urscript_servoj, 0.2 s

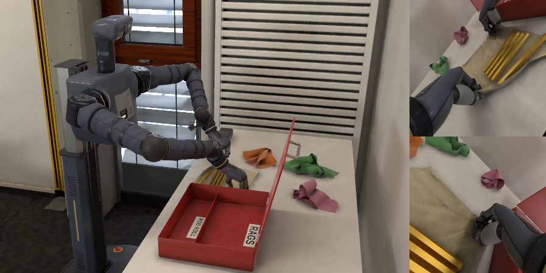R joints 78 15 -105 85 -140 57 -101, 591 24 814, 2 1 -100, 97 22 3, 6, tips 15 37 123, 21 58 125, 4 58 125, -12 53 122, -28 55 109. L joints 79 71 -110 126 31 -44 63, 448 241 834, 3 -1 -100, -94 33 -3, 0, tips 15 -40 125, 21 -51 126, 4 -49 125, -13 -47 121, -27 -49 109. Torso joints 679. Base. Camera 1031 -1624 1747, -31 87 -38, 94 33 0
servoj([1.3617, 0.2637, -1.8250, 1.4870, -2.4517, 0.9967, -1.7696]) # right
rq_move(238) # right
set_thumb([0.015, 0.037, 0.123]) # right
set_index([0.021, 0.058, 0.125]) # right
set_middle([0.004, 0.058, 0.125]) # right
set_ring([-0.012, 0.053, 0.122]) # right
set_little([-0.028, 0.055, 0.109]) # right
servoj([1.3786, 1.2333, -1.9227, 2.2025, 0.5434, -0.7605, 1.0971]) # left
rq_move(255) # left
set_thumb([0.015, -0.040, 0.125]) # left
set_index([0.021, -0.051, 0.126]) # left
set_middle([0.004, -0.049, 0.125]) # left
set_ring([-0.013, -0.047, 0.121]) # left
set_little([-0.027, -0.049, 0.109]) # left
set_torso([0.679])
set_base([0.000, 0.000, 0.0000])

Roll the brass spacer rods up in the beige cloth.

servoj([1.3577, 0.2632, -1.8277, 1.4831, -2.4523, 0.9944, -1.7701]) # right
rq_move(231) # right
set_thumb([0.015, 0.035, 0.124]) # right
set_index([0.021, 0.059, 0.125]) # right
servoj([1.3623, 1.2466, -1.9132, 2.2324, 0.5098, -0.7970, 1.1467]) # left
set_thumb([0.016, -0.053, 0.121]) # left
set_index([0.020, -0.043, 0.123]) # left
set_middle([0.004, -0.046, 0.124]) # left
set_little([-0.027, -0.050, 0.109]) # left
set_base([0.000, 0.000, 0.0002])
